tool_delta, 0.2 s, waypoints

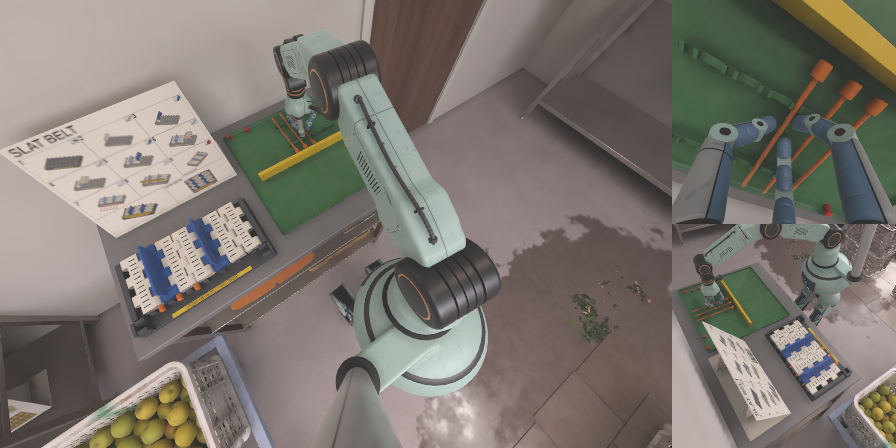R -128 655 663, 0 100 0, -83 0 -56, 22, tips 0 -19 146, 17 10 147, -16 10 147. Base. Head -34 68. Camera 1481, 0 92 38, 100 0 0

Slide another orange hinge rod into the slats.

R500500501500500500498t500503500i497499500m503499500 B500500500 E501500
